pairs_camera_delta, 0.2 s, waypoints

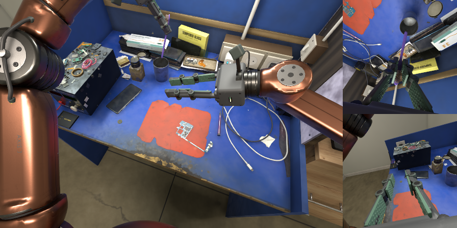R 11 -76 481, -91 -3 42, 26 -82 51, 32. L -21 -314 614, 46 40 80, -21 -82 53, 12. Camera 612, 0 -53 -85

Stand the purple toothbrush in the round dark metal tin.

R: position x=+0 y=+0 z=+0 | L: position x=+1 y=-1 z=+6 rotation rx=+0.1 ry=-3.7 rz=-0.6 grip=-11
